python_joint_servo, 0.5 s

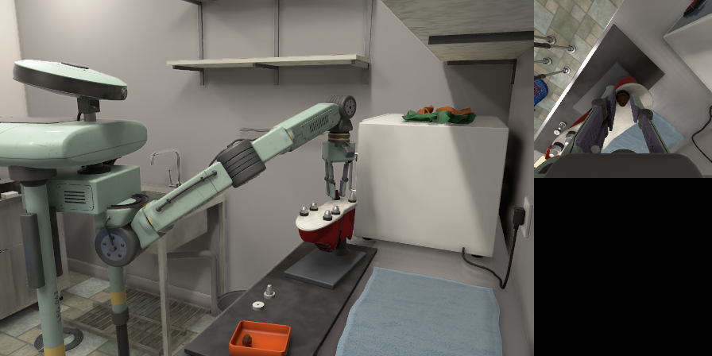R joints -3 124 -96 48 -60 108 118, 748 301 1119, 0 0 -100, 90 43 0, 24. Torso joints 616. Base. Camera 779 -895 1406, -19 96 -21, 98 20 0
arm.servo_j([-0.046, 2.171, -1.678, 0.834, -1.043, 1.891, 2.062])
arm.gripper.move(0.024)
torso.move(0.616)
base.move(0.000, 0.000, 0.000)

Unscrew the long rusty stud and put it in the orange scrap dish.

arm.servo_j([-0.045, 2.164, -1.662, 0.834, -1.056, 1.896, 2.254])
arm.gripper.move(0.012)
